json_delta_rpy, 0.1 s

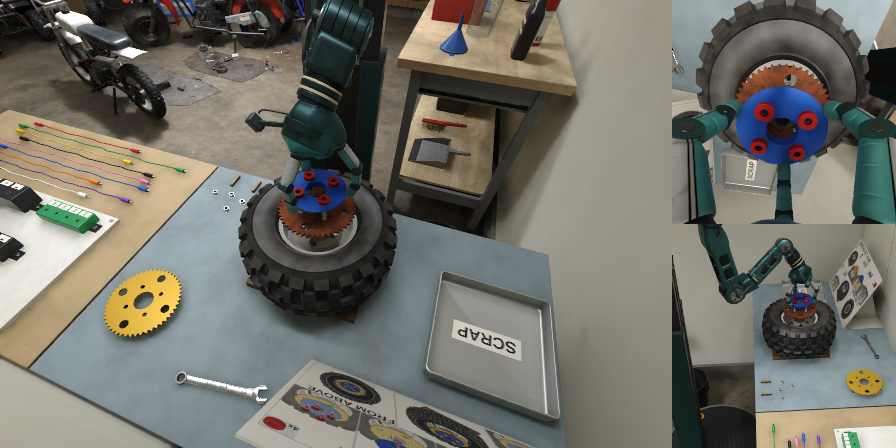R 422 57 233, 0 0 -100, -90 43 0, 104, tips 0 -62 153, 50 29 153, -52 30 152. Base. Camera 811 174 615, -63 -13 -77, -22 98 1

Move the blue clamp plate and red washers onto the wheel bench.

{"arm": {"position": {"x": 0.4, "y": -4.2, "z": 8.0}, "rotation": {"roll": 0.0, "pitch": -0.1, "yaw": -0.5}, "grip": 0.60}}
